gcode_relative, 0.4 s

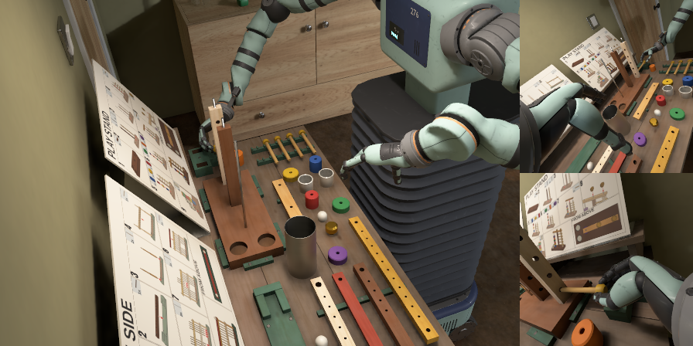R 548 -174 64, 2 92 -39, 100 -2 0, 13, tips 13 25 104, 18 51 105, 3 51 105. L 327 313 262, 2 -31 -95, -88 45 -16, 81, tips 13 10 103, 18 -89 104, 3 -90 105. Base. Camera 691 941 882, -18 -75 -64, -95 30 -9

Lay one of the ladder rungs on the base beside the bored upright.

T1 G91 G1 X-0.4 Y9.1 Z0.1 A0.0 B0.0 C0.0 S0.0
